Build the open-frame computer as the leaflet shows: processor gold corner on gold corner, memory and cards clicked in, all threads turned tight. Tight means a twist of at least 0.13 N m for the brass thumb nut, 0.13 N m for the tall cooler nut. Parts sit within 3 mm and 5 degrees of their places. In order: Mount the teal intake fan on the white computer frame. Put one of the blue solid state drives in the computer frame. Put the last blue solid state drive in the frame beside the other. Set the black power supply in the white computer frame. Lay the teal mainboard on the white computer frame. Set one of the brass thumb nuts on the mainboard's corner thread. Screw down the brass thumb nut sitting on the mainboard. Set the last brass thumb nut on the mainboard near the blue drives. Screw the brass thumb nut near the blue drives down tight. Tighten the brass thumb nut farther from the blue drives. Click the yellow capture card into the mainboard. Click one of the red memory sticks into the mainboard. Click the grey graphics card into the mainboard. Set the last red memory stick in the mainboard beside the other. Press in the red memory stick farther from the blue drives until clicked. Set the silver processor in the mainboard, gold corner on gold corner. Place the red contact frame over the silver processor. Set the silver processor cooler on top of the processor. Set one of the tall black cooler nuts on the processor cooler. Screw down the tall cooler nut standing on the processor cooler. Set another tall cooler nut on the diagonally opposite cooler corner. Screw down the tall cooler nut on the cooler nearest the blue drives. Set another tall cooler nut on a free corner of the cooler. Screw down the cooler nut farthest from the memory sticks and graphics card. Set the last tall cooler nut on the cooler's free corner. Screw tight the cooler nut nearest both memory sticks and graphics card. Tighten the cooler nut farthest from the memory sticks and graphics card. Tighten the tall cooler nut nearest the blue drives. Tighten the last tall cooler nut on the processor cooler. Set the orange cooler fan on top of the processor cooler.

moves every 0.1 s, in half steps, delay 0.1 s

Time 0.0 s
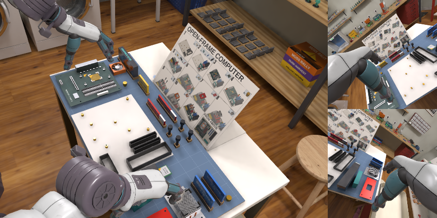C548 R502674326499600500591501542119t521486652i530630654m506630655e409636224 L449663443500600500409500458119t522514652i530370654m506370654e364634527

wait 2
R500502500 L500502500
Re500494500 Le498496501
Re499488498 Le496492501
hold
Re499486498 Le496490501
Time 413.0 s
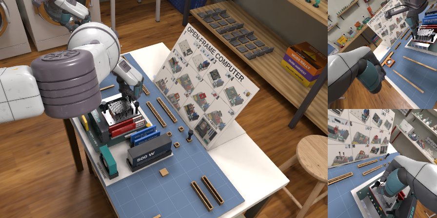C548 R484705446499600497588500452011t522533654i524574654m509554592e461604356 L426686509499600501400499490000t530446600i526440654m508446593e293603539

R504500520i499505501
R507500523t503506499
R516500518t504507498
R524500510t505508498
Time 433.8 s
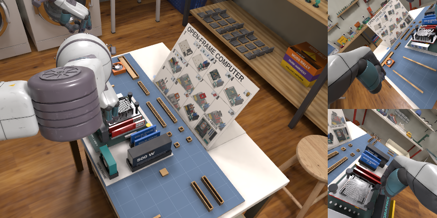C548 R467705421500600499552499415010t516536654i523577655m508555593e463603345 L425686508499600501400499490000t530446600i526440654m508446593e294603539

R529500506t508503499
R529500492t507506499
R517500501t505508498
R503500524t501510498
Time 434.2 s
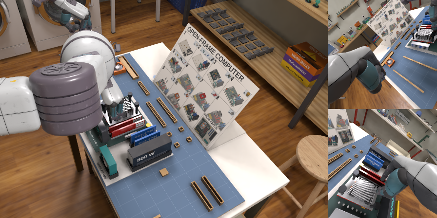C548 R472705423500600499552499414014t525533654i524579655m508555593e463603345 L426686509499600501400499490000t530446600i526440654m508446593e294603539

R494500531t499507499
Rt497501500
R499500504t497497501
Rt497496501
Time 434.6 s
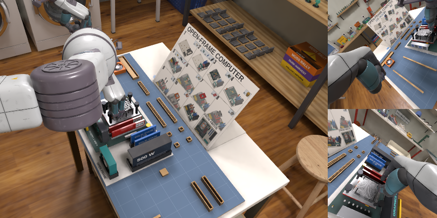C548 R471705427500600499552499414006t524541652i524579655m508555593e463604349 L426686509499600501400499490000t530446600i526440654m508446593e294603539

hold
hold
R481500514
R465500523
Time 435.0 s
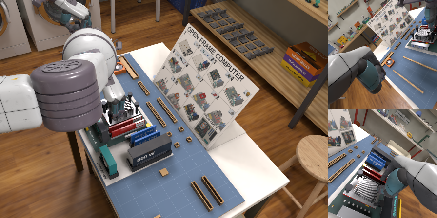C548 R471705427500600499552499414009t522537653i524579655m508555593e462604350 L426686509499600501400499491000t530446600i526440654m508446593e294603539

R470500511
R485500490
R484502482i499496499e502494491
R478502483i499495499
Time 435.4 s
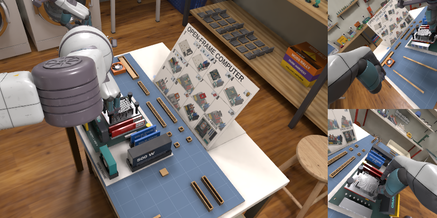C548 R467705428501600499552499415011t522537653i524583656m508555593e462603350 L426686509499600501400499491000t530446600i526440654m508446593e294603539

R474500497i499494499
R476500503i500492499
R488500489i501491498
R503500466i501490498
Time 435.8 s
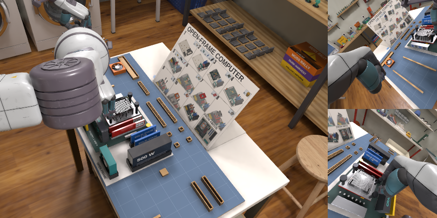C548 R462705426500600499552499414011t522537653i523583656m508555593e463603349 L425686509499600501400499491000t530446600i526440654m508446593e293603539

R523500458i501493498
R534500465i499500500
R522500491i500504501
R509500516i499504501
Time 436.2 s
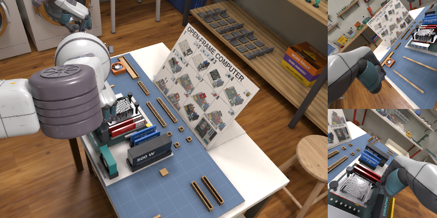C548 R467705419500600499552499414010t519534654i524575654m508555593e464602343 L426686509499600501400499490000t530446600i526440654m508446593e293603539

R512500526t504504500
R525500520t506504500i500501500
R530500502i500501500
R528500490t507507499
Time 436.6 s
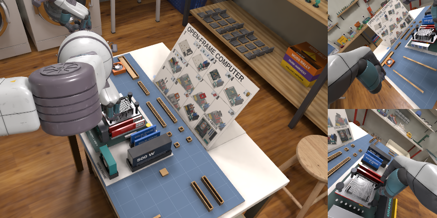C548 R469705424500600499552499415014t519532654i523578655m508555593e463603346 L425686509499600501400499490000t530446600i526440654m508446593e293603539

R516500506t505509498
R498500530t501511497
R474500541t499507498
R463500536t497500500
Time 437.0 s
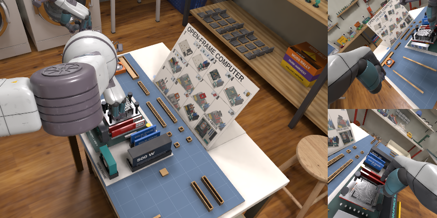C548 R471705426500600499552499414006t525540652i524578655m508555593e463604349 L426686508499600501400499491000t530446600i526440654m508446593e294603539

R472502512t497497501
R486500489t498496501
R484502480t498497501i499495499e502494491
R477502484i499495499
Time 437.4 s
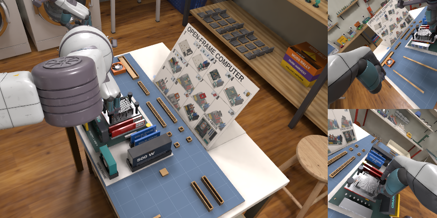C548 R467705428501600499552499415010t522538653i524582656m508555593e462603350 L426686509499600501400499491000t530446600i526440654m508446593e294603539

R474500497t499499500i499494499
R478500504i500493499
R488500489i500492499
R503500466i501490498
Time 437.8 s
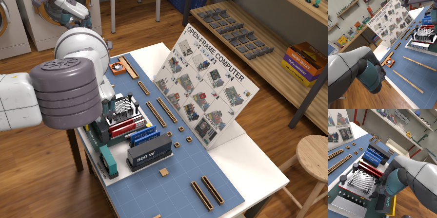C548 R462705426500600499552499414011t521537653i523583656m508555593e463603349 L425686509499600501400499490000t530446600i526440654m508446593e293603539

R523500458i501492498
R534500465i500500499
R522500491i499504501
R509500516t502502500
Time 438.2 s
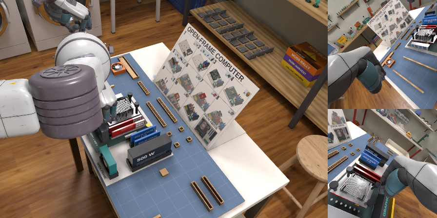C548 R467705419500600499552499414010t518534653i524575654m508555593e464602343 L426686509499600501400499490000t530446600i526440654m508446593e293603539

R512500526t505504500
R523500520t507503500i500501500
R530500502t507505500
R528500490t507507499
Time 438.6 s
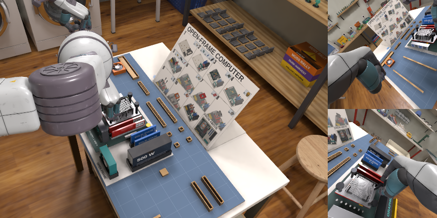C548 R469705424500600499552499415014t520532654i523578655m508555593e463603346 L425686509499600501400499490000t530446600i526440654m508446593e293603539

R514500506t503509498
R498500530t500511498
R475500543
R465500535t497499500
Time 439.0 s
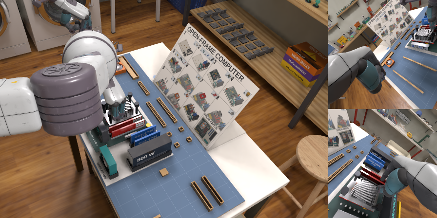C548 R471705425500600499552499414007t525540653i523578655m508555593e463603347 L426686508499600501400499491000t530446600i526440654m508446593e294603539

R472500510t497496501
R486500489
R484502480t499498500i499496499e501490489
R477500484i499495499e501496496
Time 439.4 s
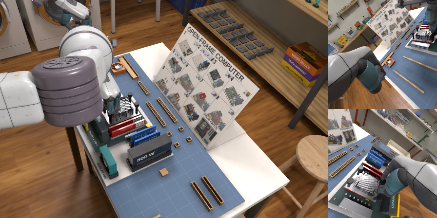C548 R467705428501600499552499415010t522538654i524582656m508555593e462603350 L426686509499600501400499491000t530446600i526440654m508446593e294603539

R474500497
R476502505i500493498
R488500489i501492498
R503500466i501490498
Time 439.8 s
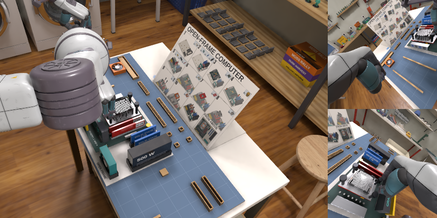C548 R462705426500600499552499414011t522538653i523583656m508555593e463603349 L425686509499600501400500490000t530446600i526440654m508446593e293603539

R523500458
R534500465i500501500
R522500491i499504501
R511500516
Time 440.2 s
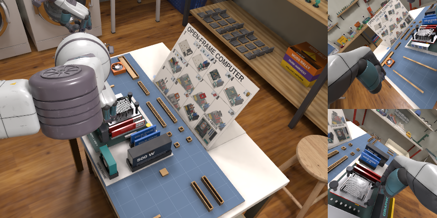C548 R466705419500600499552499414011t519534653i524576654m508555593e464603343 L426686509499600501400499490000t530446600i526440654m508446593e293603539

R514500525
R523500520t506503500i500501500
R530500504t507504500
R529500492t507507500
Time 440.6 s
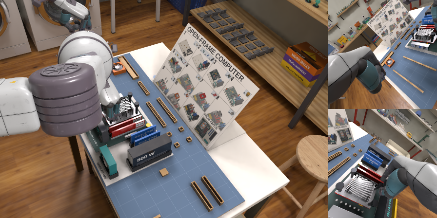C548 R469705423500600499552499415014t518532654i523578655m508555593e463603346 L425686509499600501400499490000t530446600i526440654m508446593e293603539

R516500506t505509499
R496500530t502511498
R474500541t500507498e491498542
R465500535t497499500e492500538
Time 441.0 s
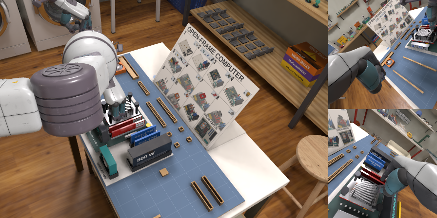C548 R471705425500600499552499414007t525539653i523579655m508555593e463604347 L426686508499600501400499491000t530446600i526440654m508446593e294603539

R472500512t496496500e497496511
R484502488t497496501e502502493
R484502480i499496499e504500484
R477502484i499495499
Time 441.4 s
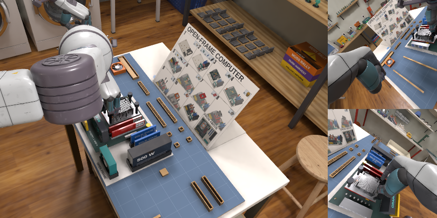C548 R467705429501600499552499415010t522538653i524582655m508555593e462603351 L426686509499600501400499490000t530446600i526440654m508446593e294603539

R474498497
R476498505i500493499
R488500489i501492499
R501502468i501490498
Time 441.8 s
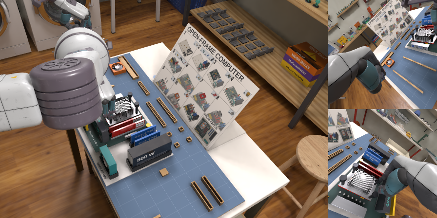C548 R462705426500600499552499414011t522537654i523583656m508555593e463603349 L425686509499600501400500490000t530446600i526440654m508446593e293603539

R506500471
R502500485i500501500
Ri499504501
hold
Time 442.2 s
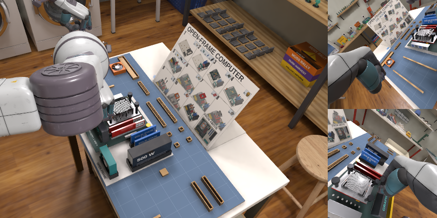C548 R463705421500600499552499414007t522537654i524576654m508555593e463603346 L426686508499600501400499490000t530446600i526440654m508446593e293603539

hold
Ri500501500
R510500493
R527500479
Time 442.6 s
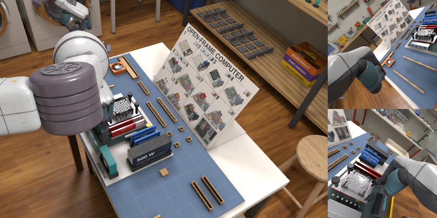C548 R463705422500600499552499414008t522538654i523578655m508555593e463603346 L426686509499600501400499490000t530446600i526440654m508446593e293603539

R529500485
R514500506
R511500522
R519500524t505503499
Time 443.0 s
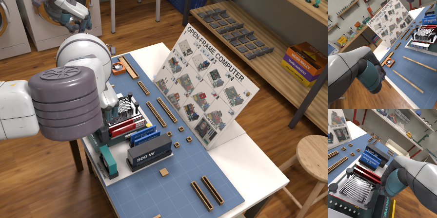C548 R467705421500600499552499415011t517535654i523579655m508555593e463603345 L425686508499600501400499490000t530446600i526440654m508446593e293603539

R528500511t507504499
R529500493
R522500496t506508499
R506500519t502510498
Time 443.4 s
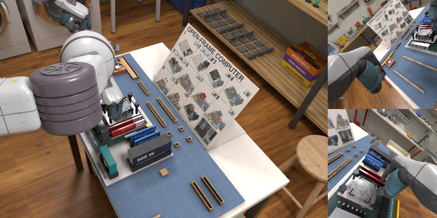C548 R471705423500600499552499414014t524532654i523579655m508555593e463603345 L426686509499600501400499490000t530446600i526440654m508446593e293603539

R484500538t500508498
R466500541t498503499
R467500522t497498501
R481500499
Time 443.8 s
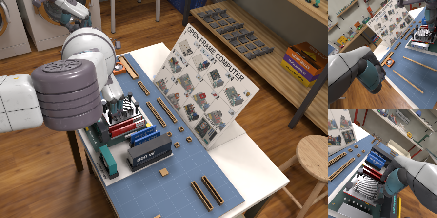C548 R469705428500600499552499414005t525541652i523579655m508555593e462604351 L426686509499600501400499491000t530446600i526440654m508446593e294603539

R487502483t498497501
R480502481i499496499e501492489
R474500489i499495499
R474498503
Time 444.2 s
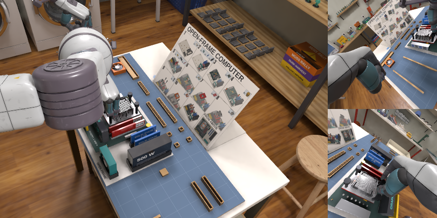C548 R466705427500600499552499414011t522538653i523583656m508555593e462603350 L426686509499600501400499491000t530446600i526440654m508446593e294603539

R482502497i500492498
R495502476i501491498
R513500461i501491498
R529500458
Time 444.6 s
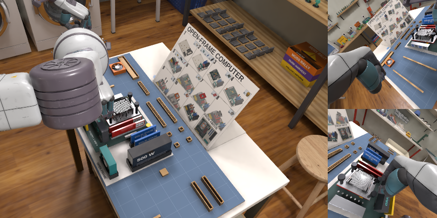C548 R462705425500600499552499414008t522537653i523578655m508555593e463603348 L425686509499600501400499490000t530446600i526440654m508446593e293603539

R529500477i500502501
R514500506i499504501
R509500524
R518500526t506503499
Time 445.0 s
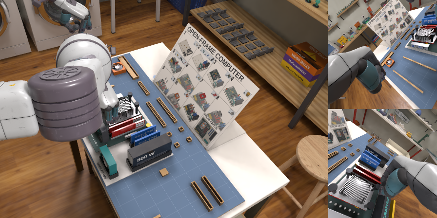C548 R467705420500600499552499415010t517535653i524577655m508555593e464603343 L426686508499600501400499490000t530446600i526440654m508446593e293603539

R528500511i500501500
R529500492t507506499
R521500494t504508499
R508500519t502510499
